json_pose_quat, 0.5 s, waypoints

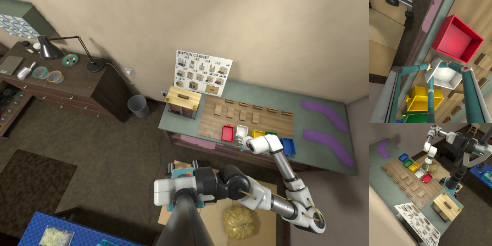R 284 -441 39, 29 -12 -95, 88 -36 31, 32, tips 0 -15 200, 22 14 200, -21 14 200. Base. Camera 92 -15 1031, 35 -3 -94, -9 -100 0
{"arm": {"position": [0.284, -0.441, 0.039], "rotation": [0.130, 0.819, 0.551, 0.087], "gripper": 0.032, "thumb": [0.000, -0.015, 0.200], "index": [0.022, 0.014, 0.200], "middle": [-0.021, 0.014, 0.200]}, "base": [0.000, 0.000, 0.000]}

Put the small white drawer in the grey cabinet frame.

{"arm": {"position": [0.285, -0.440, 0.057], "rotation": [0.131, 0.819, 0.551, 0.088], "gripper": 0.017, "thumb": [0.000, -0.003, 0.196], "index": [0.021, 0.004, 0.199], "middle": [-0.020, 0.004, 0.198]}}
